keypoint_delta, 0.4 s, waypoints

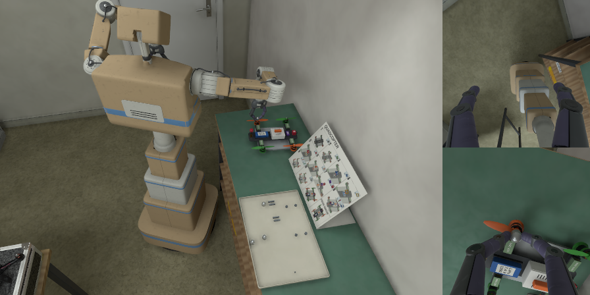R 199 1213 1294, 0 100 0, 93 0 36, 15, tips 0 -16 146, 0 15 147. L -379 1013 1530, 0 100 0, 97 0 -25, 126, tips 0 75 146, 0 -74 147. Base. Camera 1293, -1 75 66, 100 1 0

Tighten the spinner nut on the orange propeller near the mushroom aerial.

R500499500500500482500500517t500496500i500505500 L500500500500500500500500500 B500500500
